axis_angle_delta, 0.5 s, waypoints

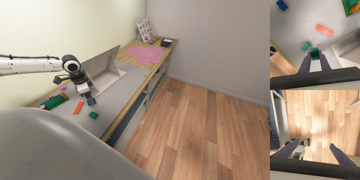R 330 -361 307, 0 0 -100, -17 -99 0, 128. L 317 452 95, 0 1 -100, 48 88 1, 30. Base. Head 30 46. Camera 140 40 564, 60 35 -72, 50 -87 0

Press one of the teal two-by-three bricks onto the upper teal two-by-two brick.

right position: 0.0 0.0 0.0; rotation: -0.82 0.56 0.07 0.1
left position: -7.1 8.6 0.0; rotation: -0.03 0.02 1.00 6.5; gripper: 0.0
base: 0.1 0.0 0.0
head: -0.1 0.0
